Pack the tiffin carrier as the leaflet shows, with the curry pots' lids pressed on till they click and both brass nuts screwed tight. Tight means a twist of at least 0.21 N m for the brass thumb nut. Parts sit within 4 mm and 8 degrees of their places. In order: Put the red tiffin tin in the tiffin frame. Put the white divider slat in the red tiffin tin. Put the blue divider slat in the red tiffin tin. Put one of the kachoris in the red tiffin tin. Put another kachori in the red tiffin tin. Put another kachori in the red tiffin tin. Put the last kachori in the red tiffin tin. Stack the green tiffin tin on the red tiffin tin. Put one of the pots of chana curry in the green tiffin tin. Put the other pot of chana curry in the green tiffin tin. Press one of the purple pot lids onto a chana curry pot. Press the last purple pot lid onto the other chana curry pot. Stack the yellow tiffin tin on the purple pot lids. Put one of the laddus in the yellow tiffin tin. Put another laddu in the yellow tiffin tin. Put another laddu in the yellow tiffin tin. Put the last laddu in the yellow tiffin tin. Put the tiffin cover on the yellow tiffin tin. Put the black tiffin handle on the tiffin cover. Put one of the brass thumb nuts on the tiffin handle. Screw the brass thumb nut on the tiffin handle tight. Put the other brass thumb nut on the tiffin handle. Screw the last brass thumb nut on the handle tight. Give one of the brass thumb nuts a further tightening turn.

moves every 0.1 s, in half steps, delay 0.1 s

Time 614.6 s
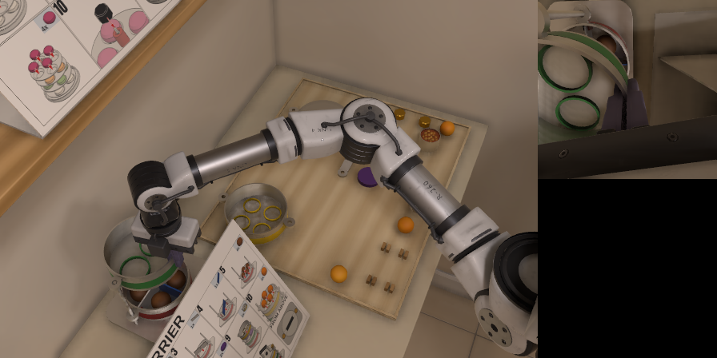C551 R444735391500600501597500475002e532674416

hold
R500522502
R500544502
R502558500
R500558500
R500560500
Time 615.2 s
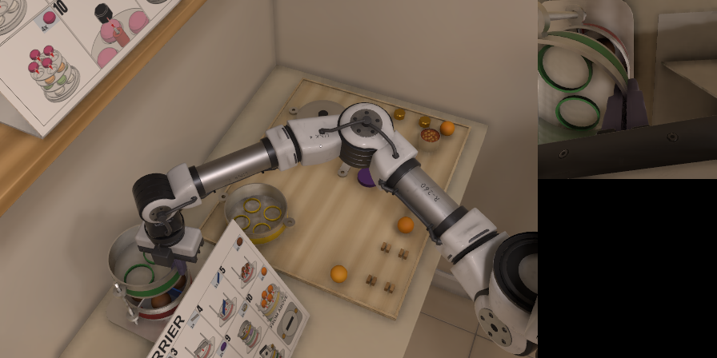C551 R444746391500600501597500475002e531679417

R500554500
R500542500e496528504
R500524500
R500510500
hold
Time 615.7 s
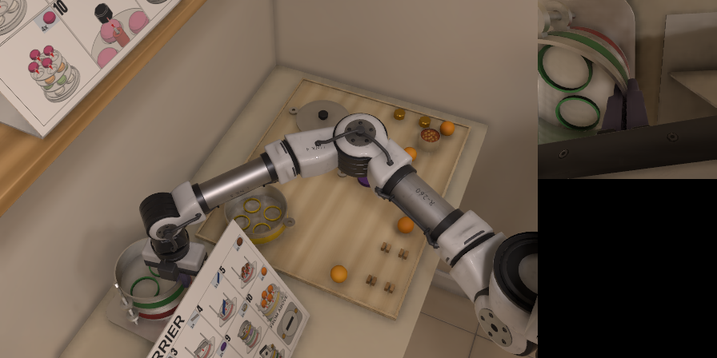C551 R444756391500600501597500475002e530684418

hold
R500502500500500500540
R500502500500500500540
R500502500500500500540
R500502500500500500540
R500500500500500500540
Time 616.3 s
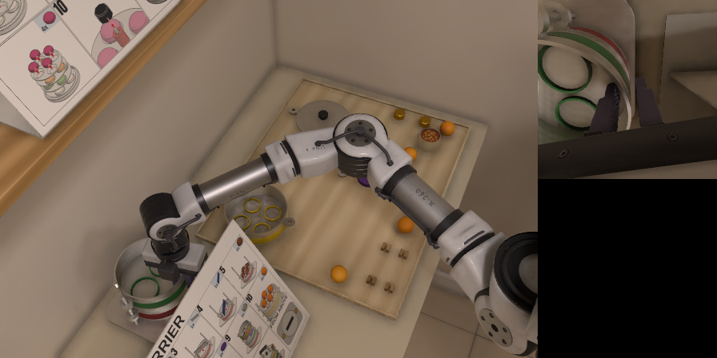C551 R444756391500600501597500475035e530685418

R500500500500500500527
hold
hold
hold
hold
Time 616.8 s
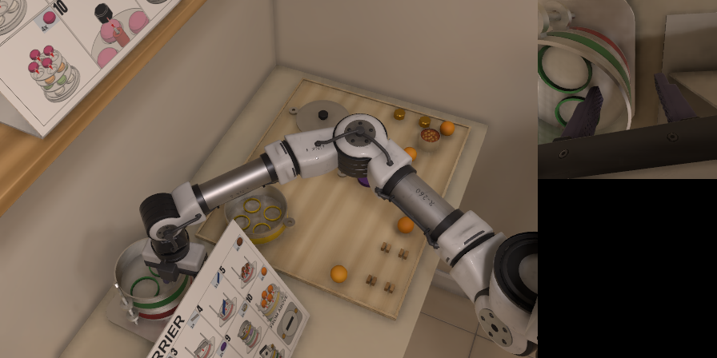C551 R444756391500600501597500475062e530685418

R500490500
R500472500
R506448506
R513422517
R531426540
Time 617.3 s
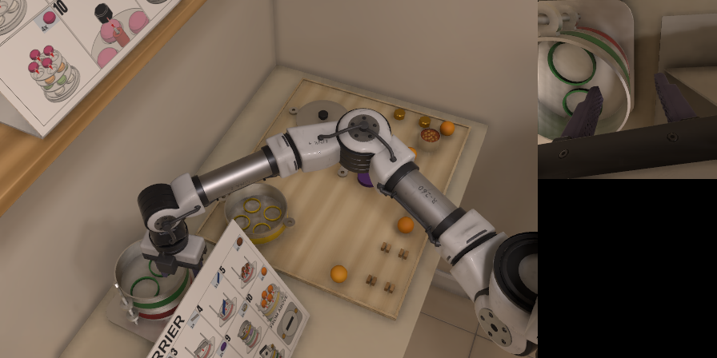C551 R445746393500600501597500475062e533679418

R555452568500502500500
R573480592
R581498596
R587506591
R596506581500502500500
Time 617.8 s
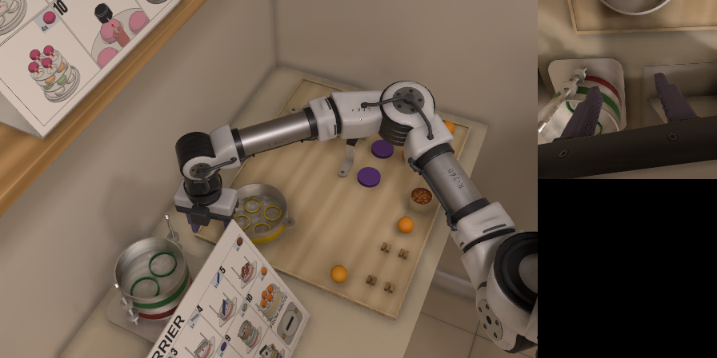C551 R465740415500600501596500474062e555675428

R605504570
R612506561500502498500
R615506551500502498500e613502515
R617506545
R621508539500502498500
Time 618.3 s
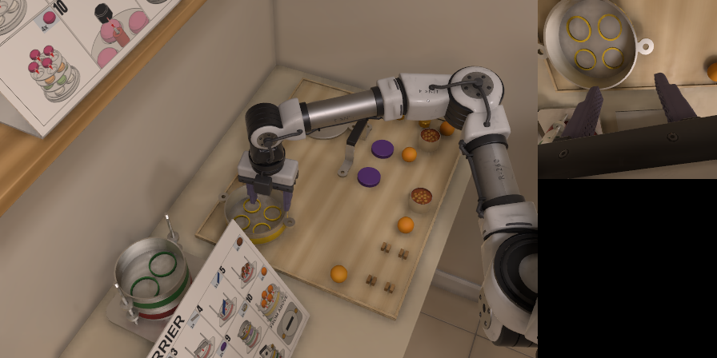C551 R495741431500600501596500472062e586674433

R624506535500502498500
R624506531
R624506527498502500500
R624508525498504500500
R622506525
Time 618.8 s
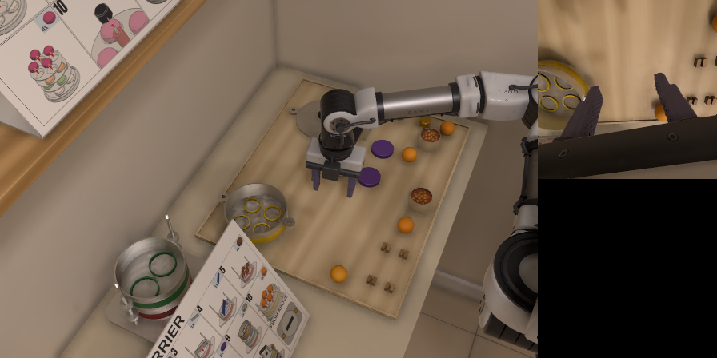C551 R529743439500600500595500470062e619674426

R622506525500502498500
R625506523
R625506523500502498500
R625506523e587514430
R607518520
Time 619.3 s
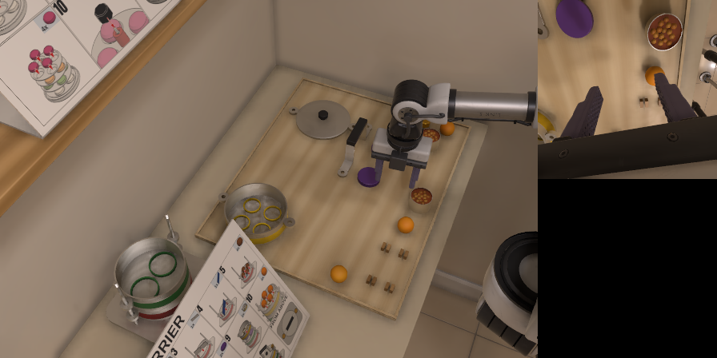C551 R562745445500600500595500468062e645675408

R577540514
R543550509500502498500
R516544505
R502526502
R500510500500500500500
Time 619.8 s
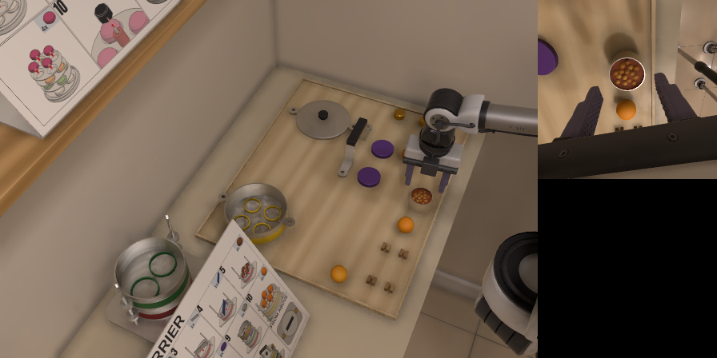C551 R573755447501600500595499468062e651681403

R500502500
hold
hold
R498520498
R498540498
R498548498
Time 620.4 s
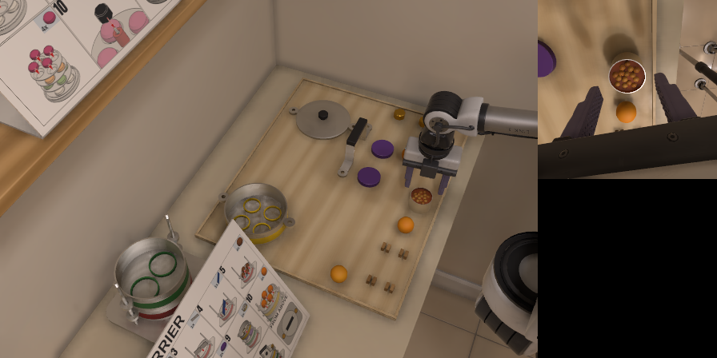C551 R573758447501600500595499468062e651683404

R500546500
R500536500
R500524500
hold
R500504500
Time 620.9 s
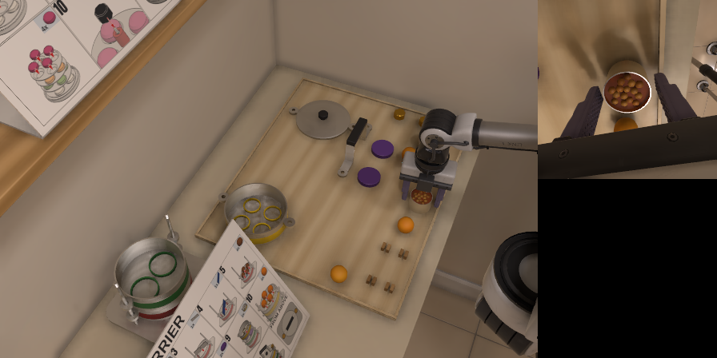C551 R573767447501600500595499468062e651687405

hold
R500500500
R500500500500500500460
R500500500500500500460
R500500500500500500460
R500500500500500500460
R500500500500500500490
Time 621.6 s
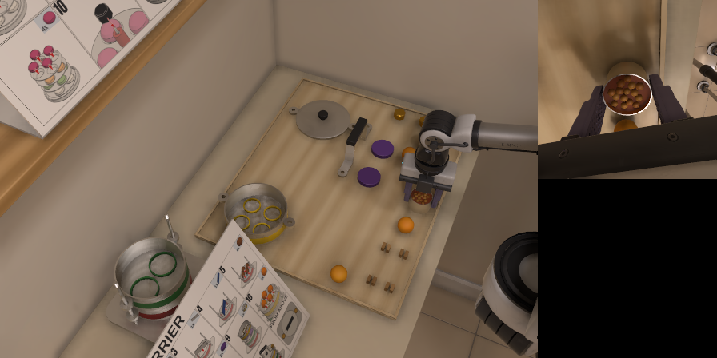C551 R573768447501600500595499468049e651687405

R500500500500500500490
R500500500500500500490
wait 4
R500482500
R500462500
R494438498
R485420491
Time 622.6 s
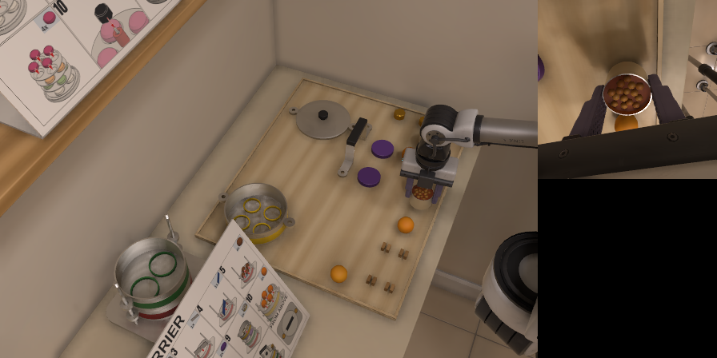C551 R573760447501600500595499468049e651683404

R465416479
R446422466
R427440456498502500500e466472528
R414460449498504500500
R408476447
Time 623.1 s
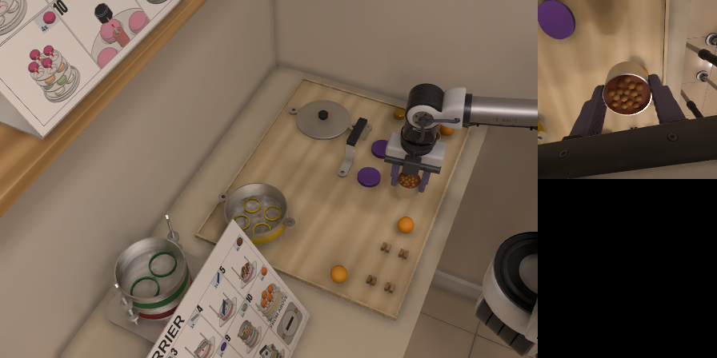C551 R557742437501600500594499466049e643673410

R404482447500502500500
R401482452500504502500
R399482458
R397482462500502502500
R396482466500502500500e401494543
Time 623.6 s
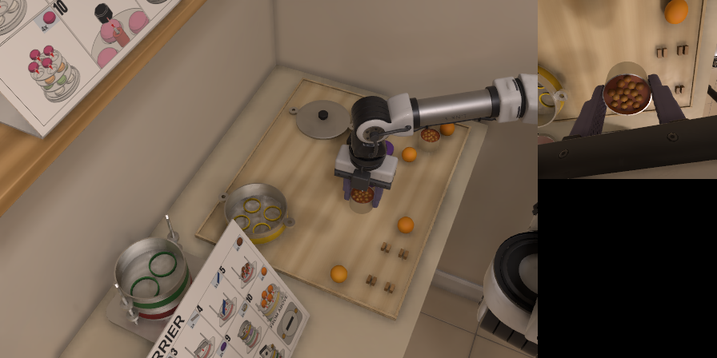C551 R530737425501600500593499464049e620667423

R396482468500504500500e398524547
R394482470e395522538
R394482472500502502500e392502524
R394482474e391492512
R393482476502504500500e389490504
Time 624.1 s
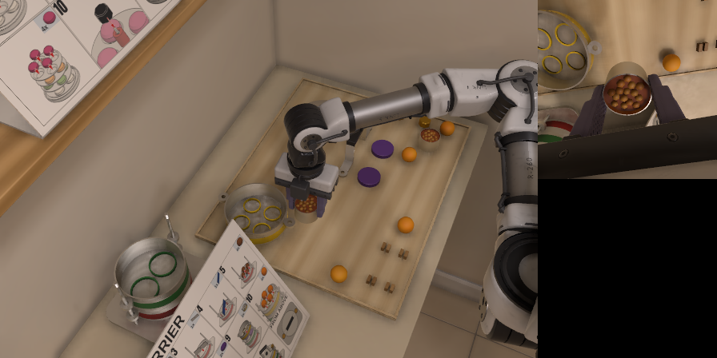C551 R501732417501600500592499462049e591669431

R393484476
R393482478500502502500
R393482480500502502500
R393482480500504502500
R391482480
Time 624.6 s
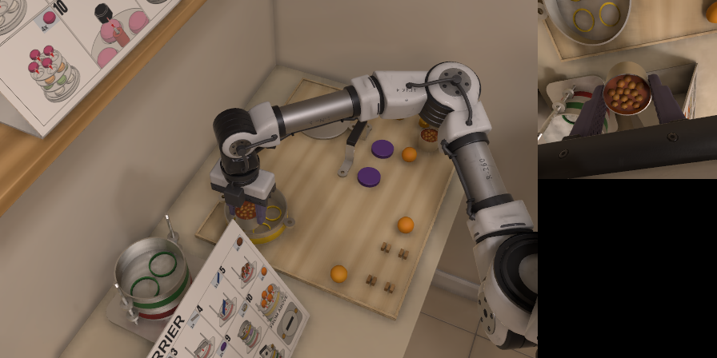C551 R472728411501600500591499459049e561668428

R393482480502502500500
R393482480502502500500
R393486480502502502500
R393496480500504502500
R405524483
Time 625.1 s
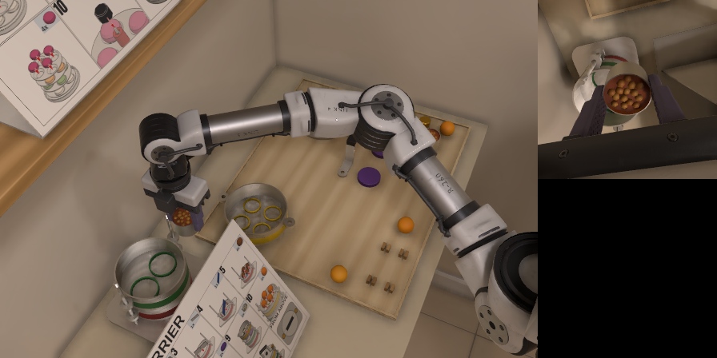C551 R443724405501600500590499456049e533670415

R421552488
R450566494502500502500
R478566498
R496552504
R500536502
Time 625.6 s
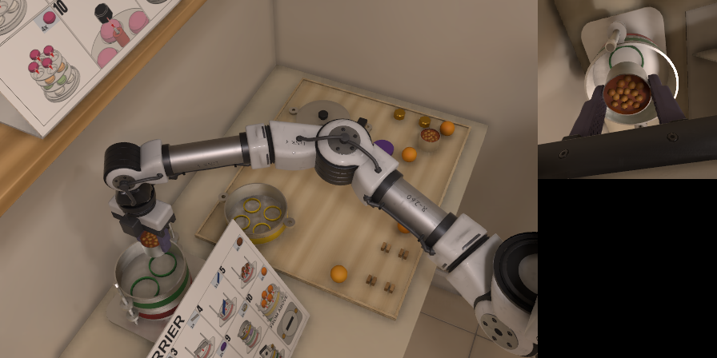C551 R431739403500600501590500456049e522679409

R500518502
hold
R502500500
R502500500
R500502500
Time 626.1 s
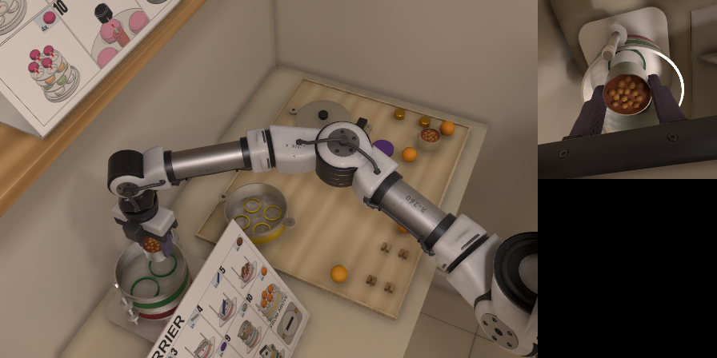C551 R431741403500600501590500456049e522681410

R500512500
R500526500
R500532500
R500532500
R500532500
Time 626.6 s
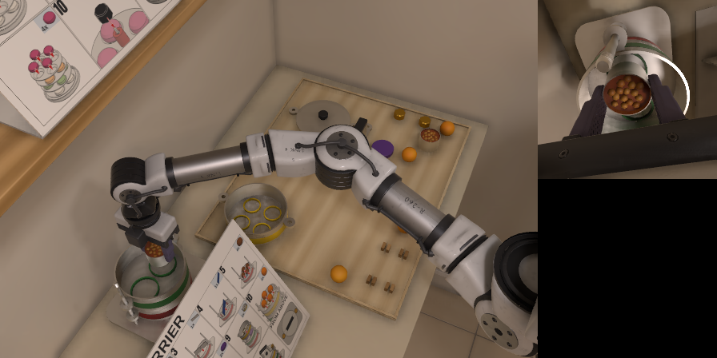C551 R431748403500600501590500456049e521684410

R500530500
R500526500
R500518500
R500508500
R500502500
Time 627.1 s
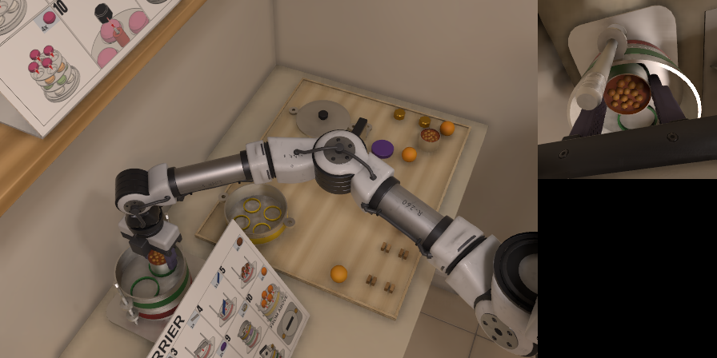C551 R431754403500600501590500456049e521687410

hold
hold
R500500500500500500515
R500500500500500500513
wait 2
R500496500
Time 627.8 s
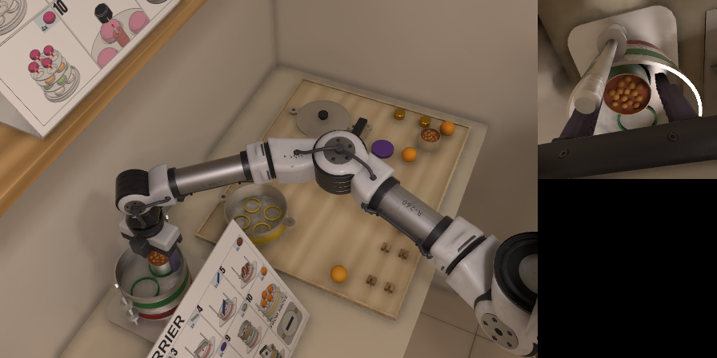C551 R431754403500600501590500456062e521687410

R500480500
R500456500
R504426504
R511412515
R536434549500494500500
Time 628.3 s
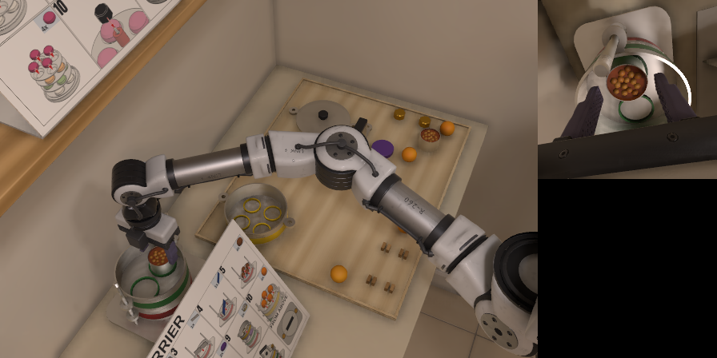C551 R432742404500600501590500456062e523680410

R562472583500490498500
R575496600500488498500
R577502600500488500500
R579506598500488500500
R583506596500488500500
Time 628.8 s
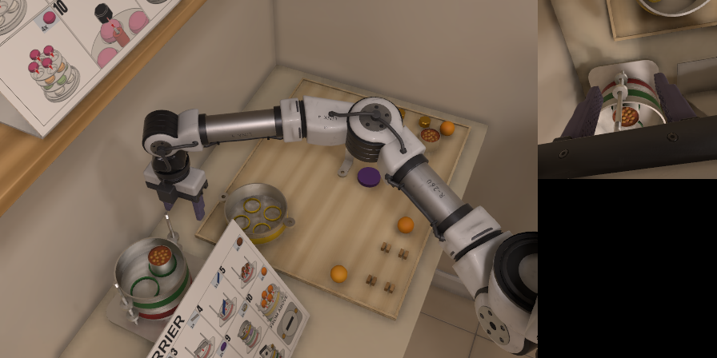C551 R449736427500600501593500464062e542677423

R592508589500488500500e585508542
R598506582500486500500
R603506574500486498500
R607506570500488498500
R609506564500488500500
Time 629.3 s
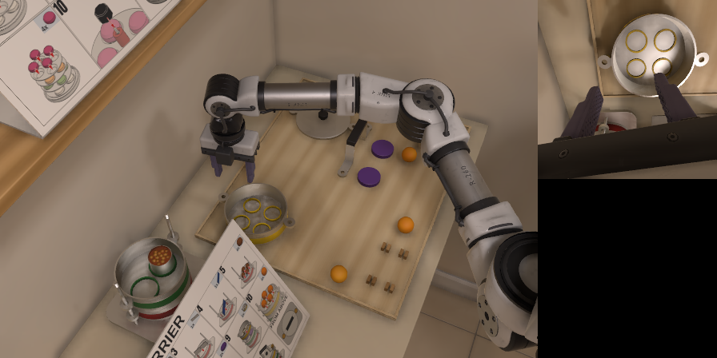C551 R475738449501600501597500476062e567678432

R612506561500486500500
R614506555498486500500
R615506551498488498500
R617506549500488498500
R619506547500486500500
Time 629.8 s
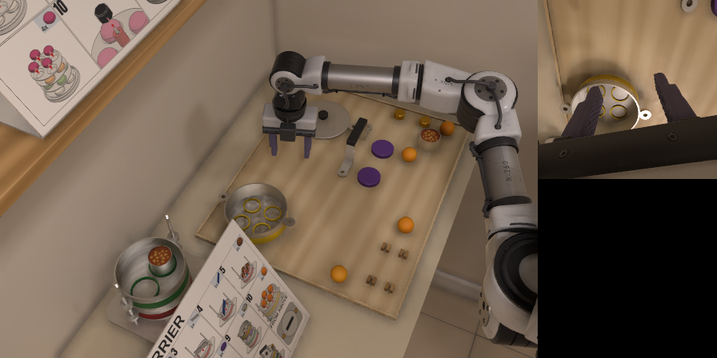C551 R506740464501600501599499488062e594678433

R619506545500486500500
R619508545500488498500
R619508545500488498500
R619506543498488500500
R619506543498488500500
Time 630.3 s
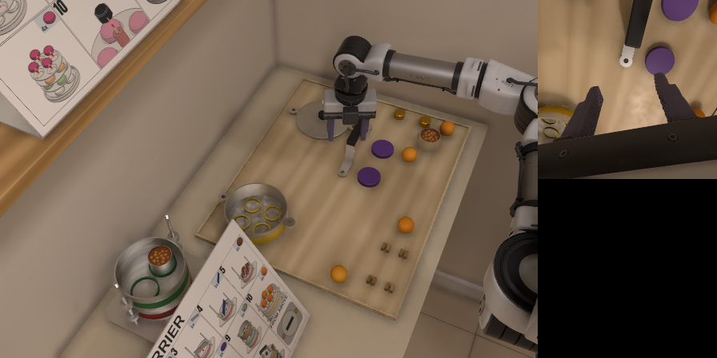C551 R538742477501600501600499501062e617679427

R619506545500486500500
R619506545500486498500
R619506545500488498500
R619506545500488500500
R613512543500488500500
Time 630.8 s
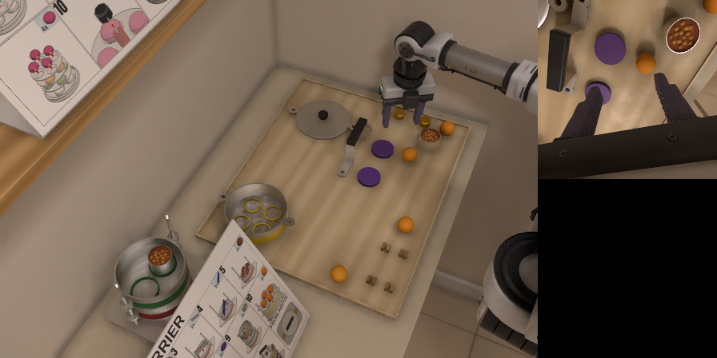C551 R571743489501600500599499513062e632682420

R582532530500492500500
R547554518500494500500
R519554509
R506538502
R500518500
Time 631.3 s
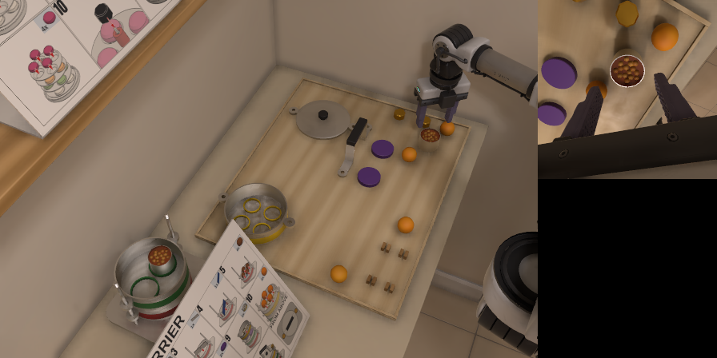C551 R586754495500600499598500520062e636688419

hold
hold
R498520500
R496540500502500498500
R496550500
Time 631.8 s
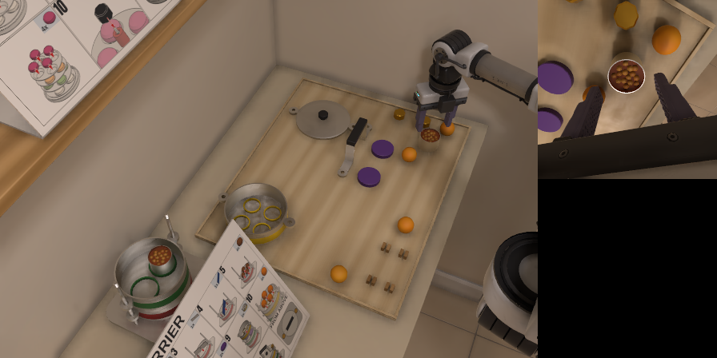C551 R586758495501600500598499519062e636690419

R498546500e502532500
R500536500e500526502
R500524500
R500510500
hold
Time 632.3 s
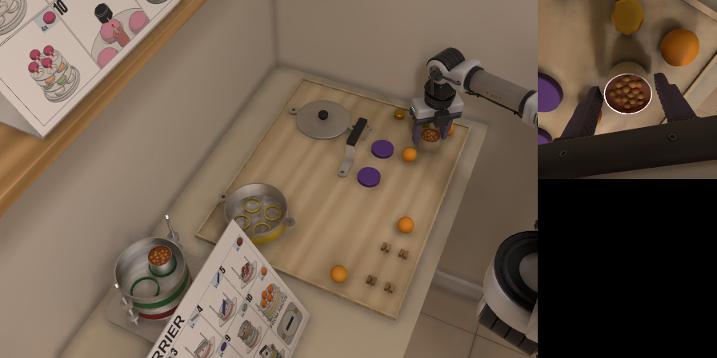C551 R586767494501600500598499519062e635695419

hold
R500500500500500500460
R500500500500500500460
R500500500500500500460
hold
R500500500500500500460
R500500500500500500490
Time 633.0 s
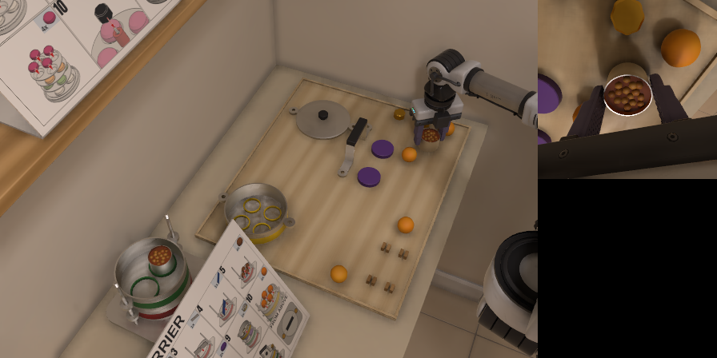C551 R586767494501600500598499519050e636695419

R500500500500500500490
R500500500500500500490
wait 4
R500482500
R498462498
R488438493500496500500
R475424484500488500500
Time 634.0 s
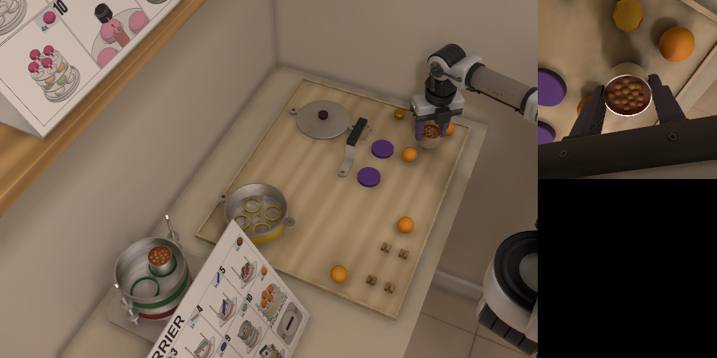C551 R585760494501600501598499521049e636691419

R448434466500476500500
R424454448498466500500
R410474441498460500500
R404486439500458500500
R404490437500458500500
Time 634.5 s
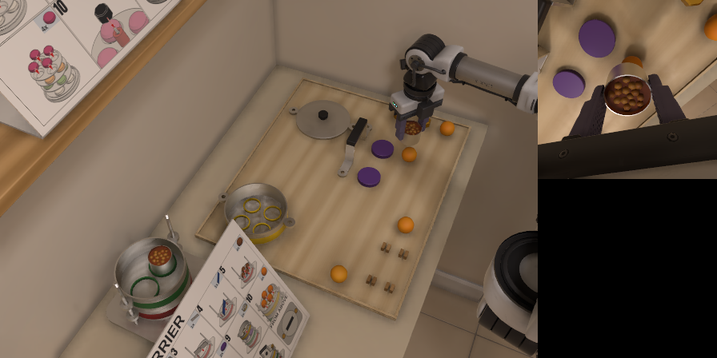C551 R565749481501600501587498550049e633684420

R404488437498460502500
R404488439498458502500
R404490439500458500500
R404490437500458500500
R404490437500458500500
